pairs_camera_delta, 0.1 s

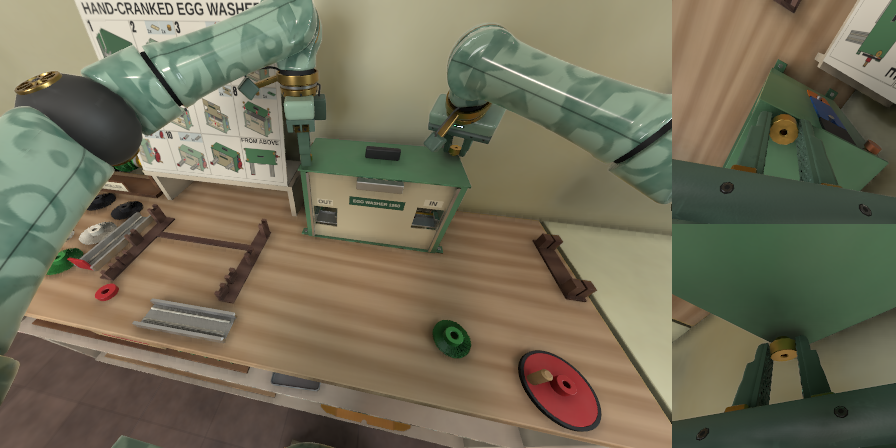R 265 -168 495, 34 25 91, -81 -42 41, 24. L -64 -144 475, 0 71 71, -8 -70 70, 25. Base. Head 11 45. Camera 454, 0 -71 -71

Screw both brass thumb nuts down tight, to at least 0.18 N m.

R: position x=+0 y=-2 z=+2 rotation rx=+0.4 ry=+15.6 rz=+14.8 grip=-8 | L: position x=+1 y=+0 z=-1 rotation rx=-0.1 ry=+15.6 rz=+15.5 grip=-8 | base forward=+0 left=+0 turn_left=+0.0
